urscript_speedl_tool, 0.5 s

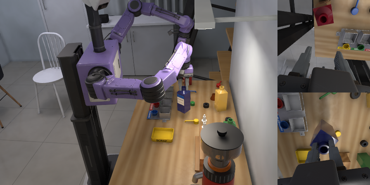R 173 703 1200, 0 100 0, 100 0 -4, 24. L 204 672 1592, -21 98 7, -30 0 -95, 54. Base. Camera 905, -5 51 86, 100 10 0

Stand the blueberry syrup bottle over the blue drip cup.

speedl(in_tool([0.012, -0.155, 0.000, 0.01, 0.00, 1.34]), a=5) # right
rq_move(255) # right
speedl(in_tool([0.000, 0.000, 0.000, 0.00, 0.00, 0.00]), a=5) # left
rq_move(109) # left
set_base([0.000, 0.000, 0.000])
